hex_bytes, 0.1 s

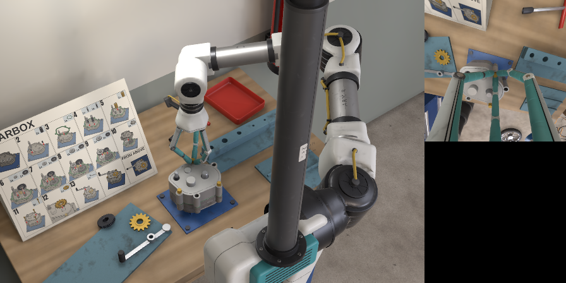R -42 1221 1053, 0 100 0, 94 0 35, 6, tips 0 -9 199, 7 6 199, -8 5 200. Base. Camera 1342, 1 74 68, 100 -1 0

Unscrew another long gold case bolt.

8008008007FC80E522FFF800800800800800800800800800800800800
